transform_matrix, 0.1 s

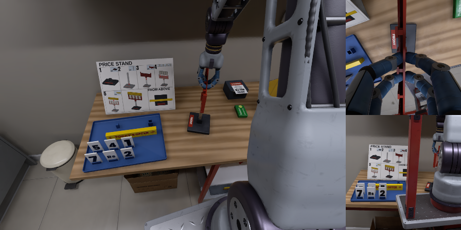R 726 -142 1082, 0 0 -100, -44 -90 0, 0, tips 18 -5 146, 18 8 146, -18 7 146, -18 -6 146. Base. Head -17 47. Camera 213 167 1505, 65 -19 -73, -29 -96 0
matrix: 0.896 -0.444 0.003 0.726 -0.444 -0.896 0.001 -0.142 0.003 -0.002 -1.000 1.082; gripper: 0.000; thumb: 0.018 -0.005 0.146; index: 0.018 0.008 0.146; middle: -0.018 0.007 0.146; ring: -0.018 -0.006 0.146
base: 0.000 0.000 0.000
head: -0.289 0.825

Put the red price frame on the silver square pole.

matrix: 0.898 -0.440 0.005 0.726 -0.440 -0.898 0.004 -0.144 0.003 -0.006 -1.000 1.077; thumb: 0.018 0.020 0.129; index: 0.018 -0.029 0.119; middle: -0.018 -0.029 0.120; ring: -0.018 0.030 0.120
